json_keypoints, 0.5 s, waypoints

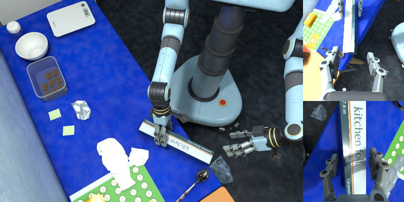R 488 -156 39, 39 22 -89, 91 -22 34, 73. L 488 82 133, 11 -72 -68, -90 22 -38, 66. Camera 795 -134 1070, -39 -10 -91, -24 97 -1
{"right": {"points": [441.4, -183.2, 145.9, 445.9, -146.1, 22.7, 530.6, -166.4, 54.7]}, "left": {"points": [475.0, 168.4, 215.3, 449.6, 91.5, 116.8, 527.0, 72.3, 149.7]}}

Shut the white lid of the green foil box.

{"right": {"points": [440.8, -183.9, 145.4, 457.0, -149.5, 26.8, 517.8, -163.5, 49.7]}, "left": {"points": [475.0, 168.4, 215.3, 449.6, 91.5, 116.8, 526.9, 72.2, 149.7]}}
